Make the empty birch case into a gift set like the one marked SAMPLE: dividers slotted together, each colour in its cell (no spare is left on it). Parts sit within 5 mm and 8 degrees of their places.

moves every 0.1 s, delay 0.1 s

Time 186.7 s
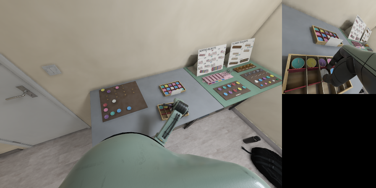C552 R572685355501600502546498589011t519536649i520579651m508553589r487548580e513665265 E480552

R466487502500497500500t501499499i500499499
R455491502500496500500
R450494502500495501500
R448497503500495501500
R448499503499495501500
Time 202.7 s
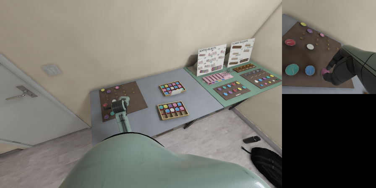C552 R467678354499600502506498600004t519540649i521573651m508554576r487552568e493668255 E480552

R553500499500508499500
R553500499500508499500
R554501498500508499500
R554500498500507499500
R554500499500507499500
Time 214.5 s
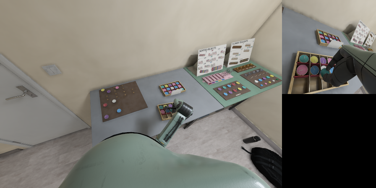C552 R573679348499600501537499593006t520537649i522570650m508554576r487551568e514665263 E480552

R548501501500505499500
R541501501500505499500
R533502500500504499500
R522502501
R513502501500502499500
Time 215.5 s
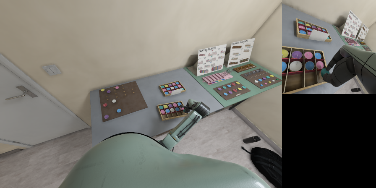C552 R598680348500600501546499589005t520538649i522570651m508554576r487551568e528660270 E480552

R499503500501500499500m500500503
R500506500
R500511499
R500514499
R500513500
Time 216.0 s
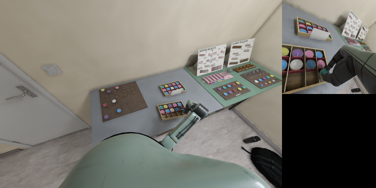C552 R598685348501600502546498589005t520538649i522570651m508553580r487550571e526661268 E480552

R500510500i500495498m500499501r500499501
R500506500t500504499i500497499m500500502r500499503
R500503500t500501499i500502499m500499506r500499506
Rt500499500i500504500m500500505r500499507
R500501500500499500500i499505500m499501505r500499506
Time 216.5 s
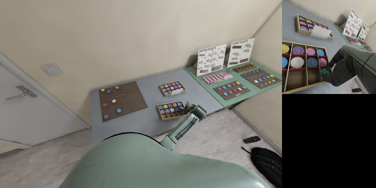C552 R598688348501600502546498589004t520538649i522571650m508552584r487549575e526661268 E480552

Ri499505500m499500503
Rt499498500i499505500m500500503
Ri499506501m500500502
Rm500500502
Rt498497500i499506501
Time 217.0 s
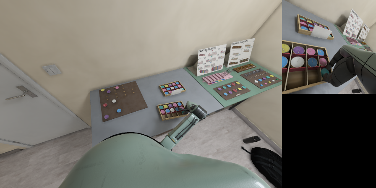C552 R598688348501600502545498589005t520539648i521573649m508553589r487548579e526661268 E480552

R500498500i499506501
R499494500t498496501i499506502
R498488501i499505502
R493483503500499500500t500497501i499505501
R481483507500498500500t501499500i500500499
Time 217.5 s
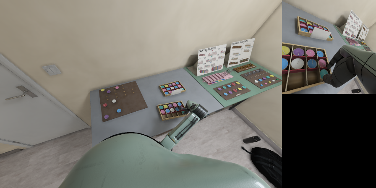C552 R597684349501600502545498589012t518535649i520579651m508553590r487548579e526661268 E480552

R468486511500496500500i500498499
R457491514500495500500
R451494516500495500500
R450497517500495500500
R450499517500495501500
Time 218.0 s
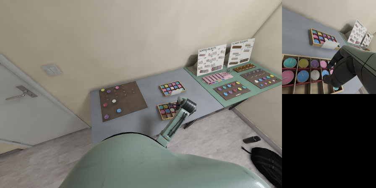C552 R576678356502600502538497593012t519534649i520578650m508553590r487548579e519663269 E480552

R449500517500495501500
R449500517500495501500
R449500517500495501500
R449500517500495501500
R450500518500495501500
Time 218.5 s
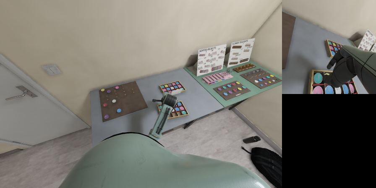C552 R548678365501600502529498596012t519534649i520578650m508553590r487548579e510665268 E480552

R450500517500495500500
R449500517500495500500
R449500517500495501500
R450500517500494501500
R450500517501494501500
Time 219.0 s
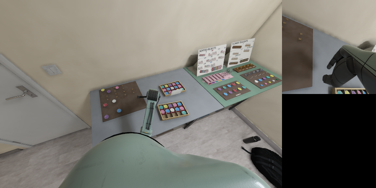C552 R520678375501600501520499598012t519534649i520578650m508553590r487548579e503665271 E480552

R449500517501495501500
R449500517500495501500
R449500517500495500500
R450500517500495500500
R450500517500495501500
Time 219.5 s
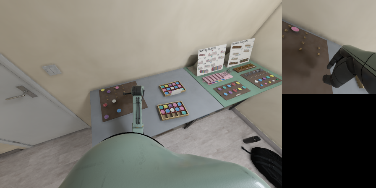C552 R491678384501600501510499599012t519534649i520578650m508553590r487548579e496663277 E480552

R449499517501495501500
R449500517501495501500
R449500517500495501500
R450500517500495501500
R450500517501495500500
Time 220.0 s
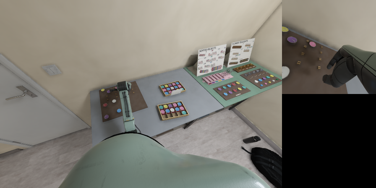C552 R463678394501600501501499600012t519534649i520578650m508553590r487548579e487659287 E480552

R450499517501495500500
R450499517501495501500
R449500517501495501500
R449500517500494501500
R450500517500495501500
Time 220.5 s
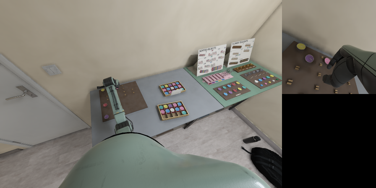C552 R434679404501600501491499600012t519534649i520578650m508553590r487548579e475651297 E480552

R450500518501495501500
R451502517501495501500
R453503516501495501500
R460506514501496501500
R469508511501497501500
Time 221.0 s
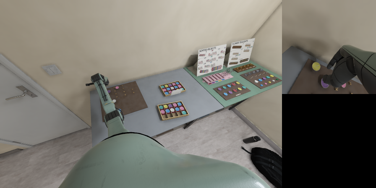C552 R407680413500600501481499598012t519534649i520578650m508553590r487548579e461637309 E480552

R481508507501498501500
R491508504
R498506502501499501500
hold
hold
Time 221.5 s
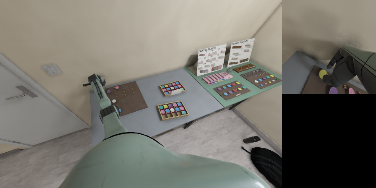C552 R400684415500600501478499598012t519534649i520578650m508553590r487548579e455630313 E480552

hold
R500505500
R500510499
R500510499
R500508500
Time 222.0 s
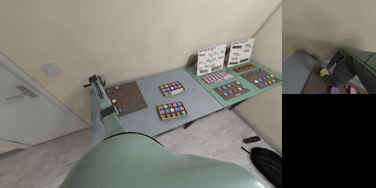C552 R400686415500600501478498598012t519534649i520578650m508553590r487548579e456630312 E480552

R500505500
hold
hold
Rt500504500i501496500
Rt500506500i501494500
Ri501494500
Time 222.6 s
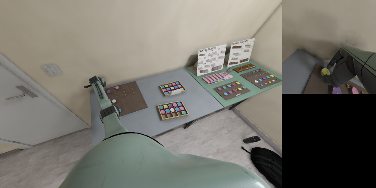C552 R400688415499600502478498598010t519536649i521576650m508553590r487548579e456631312 E480552

Rt500506500i500494500
Rt500505500i500499500
Rt500502499i500497499
Rt500505498i501493498m500500498r500500499
Rt501509497i502489497m500499496r500500496
Rt501511496i502488496
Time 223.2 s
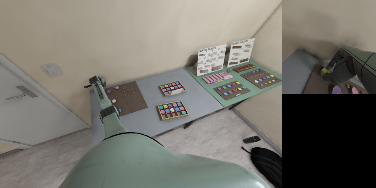C552 R400688415499600502478498598004t519540649i521573651m508553590r487548579e456631312 E480552

Rm500500496r500500496
Rt501511497m500500496r500500497
Rm500500496r500500497
Rm500500496r500501497
Rm500500496r500501497
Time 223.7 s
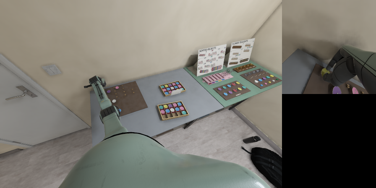C552 R400688415499600502478498598004t519539649i521572650m508552583r487548573e456631312 E480552

hold
R500497500m500500497r500501497
R500491500m500500497r500501497
R503485499500501500500
R508482497m500501498r500501498
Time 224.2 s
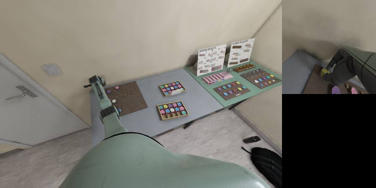C552 R400685415499600502478498598004t519539649i521572650m508553578r487550568e456631312 E480552

R519484493500502499500
R531488488500504499500
R541493485500505500500
R547496483499505500500
R550498482499505500500
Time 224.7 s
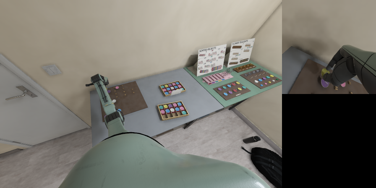C552 R413679410500600503484497599005t519539649i521572650m508554576r487551567e463640306 E480552

R550499481499505499500
R550500481499505499500
R550500482499505499500
R551501482499505499500
R551501482499505500500
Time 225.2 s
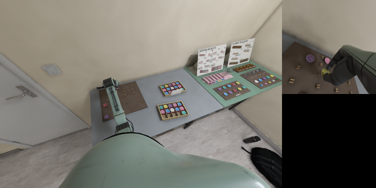C552 R440678400500600502493498600005t519539649i521572650m508554576r487551567e477653295 E480552

R550501482499506500500
R550500482499506499500
R551500481499505499500
R551501482500505499500
R550501482500506499500
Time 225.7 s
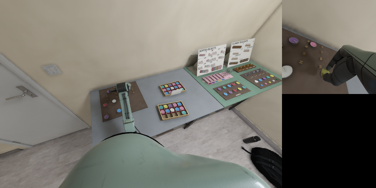C552 R468678390500600502503498600005t519539649i521572650m508554576r487551567e488660283 E480552

R550500482499506499500
R550500482499505499500
R551500482499505499500
R551501481499505500500
R550500482500505500500
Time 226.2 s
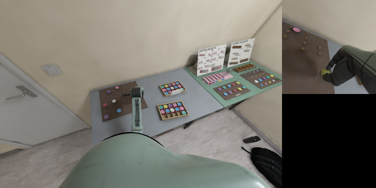C552 R496678379500600502514498599005t519539649i521572650m508554576r487551567e496664273 E480552

R549500482500506499500
R549500481499506499500
R550500482499505499500
R550500482500505499500
R550500482500506499500
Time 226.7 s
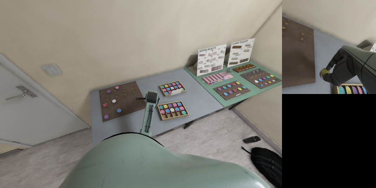C552 R523678369500600502523498597005t519539649i521572650m508554576r487551567e502666266 E480552

R550500481500506499500
R549500481499505500500
R549500482499505500500
R550499483500505499500
R550500482500506499500
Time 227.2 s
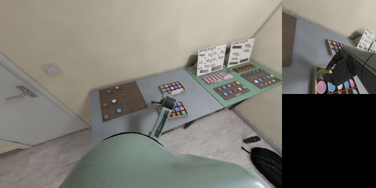C552 R551678359500600502533498594005t519539649i521572650m508554576r487551567e508666264 E480552

R549500482500506499500
R547500482500505499500
R543501484499505499500
R537501487499504499500
R527502490500503499500
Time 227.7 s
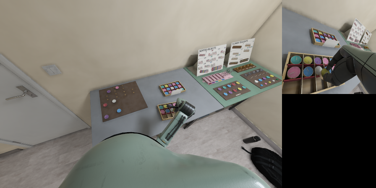C552 R578678349501600502542498591005t519539649i521572650m508554576r487551567e517664265 E480552

R517503493500502499500
R509502496
hold
hold
hold
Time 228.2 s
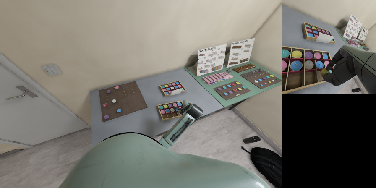C552 R587679345501600502545498589005t519539649i521572650m508554576r487551567e520663265 E480552

hold
R500506502
R500511503
R500514502500500501500
R500514501
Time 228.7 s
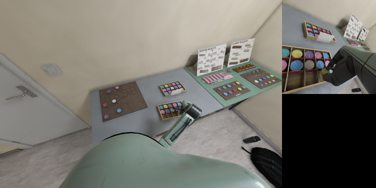C552 R587682346501600502545498589005t519539649i521572650m508554576r487551567e519664265 E480552

R501513500
R500510499r500501500
R500506499t501509498i501493498m500500502r500500503
R500503500t501503499i500499499m500499508r500497507
Rt500499500i499503500m500499507r500498508
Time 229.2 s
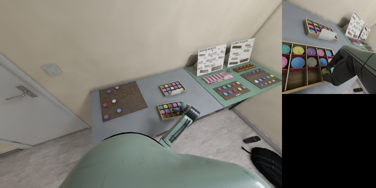C552 R587688346500600502545498589005t519539649i521572650m508554577r487552568e518664263 E480552

Rt500498500i499504500m500499510r500499507
Rr500499507
Ri499504500m500500505
Rt499497500i499505501
R499501500i499505501
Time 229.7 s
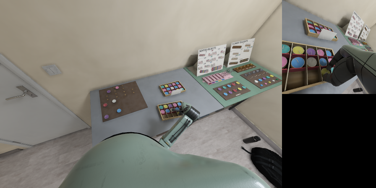C552 R587688346501600502545498589005t520539649i521573650m508552588r487548579e518664264 E480552

R499498500i499505501
R499494500t499496500i499506501
R496487500500499500500
R490482500500498500500t500498500
R477482499500497500500i500500499
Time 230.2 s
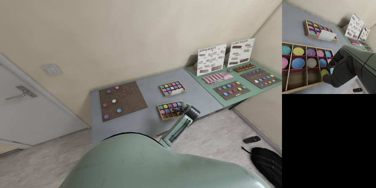C552 R586685346501600502544498590011t519535649i520578650m508552589r487548580e518664264 E480552

R464487498500496500500
R454492498500494500500i500499500
R449495498499494500500
R447497498499494501500
R447499498500493501500
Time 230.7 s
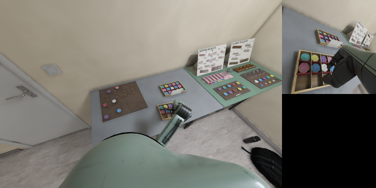C552 R566678345502600502537498593012t519534649i520578650m508552589r487548580e510666259 E480552

R447500498500493501500
R447500497500494501500
R447500497500494501500
R447501498500493501500
R447501498500493501500
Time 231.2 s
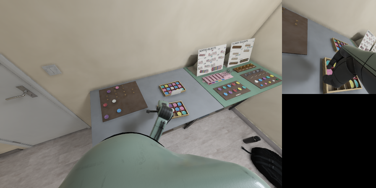C552 R536678344501600502526498597011t519534649i520578650m508552589r487548580e499668249 E480552

R447500498500494501500
R447500498500494501500
R447501498500493501500
R447501498500493501500
R447500498500493502500
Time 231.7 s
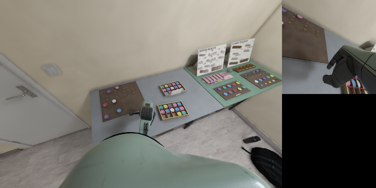C552 R504678342502600502512498599011t519534649i520578650m508552589r487548580e496668239 E480552

R447500498500493502500
R447500498500494501500
R447500498500494501500
R447501498500493501500
R447501498500493501500
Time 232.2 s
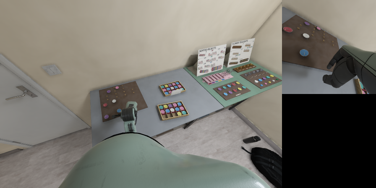C552 R474678341501600502501498600011t519534649i520578650m508552589r487548580e498668241 E480552

R447500498499493501500
R447500498499494501500
R447501498500494502500
R447503498500493501500
R450504498500494501500
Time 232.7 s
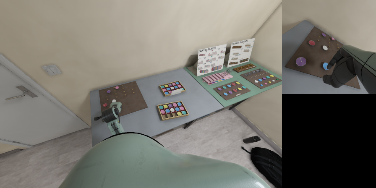C552 R448678340501600502490498599011t519534649i520578650m508552589r487548580e494668248 E480552

R458506499500495501500
R467508499500495501500
R479509499
R489508500500498501500
R496505500
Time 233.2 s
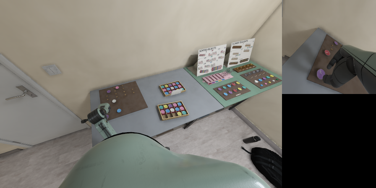C552 R428682339501600502481498598011t519534649i520578650m508552589r487548580e488667254 E480552

hold
hold
hold
R501506500499500501500
R501512500
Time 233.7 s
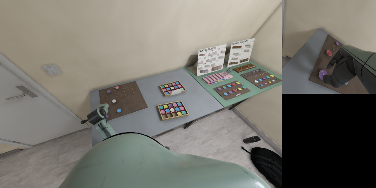C552 R426684339500600501480499598011t519534649i520578650m508552589r487548580e489668253 E480552

R501512500
R500508500
hold
R500502500
hold
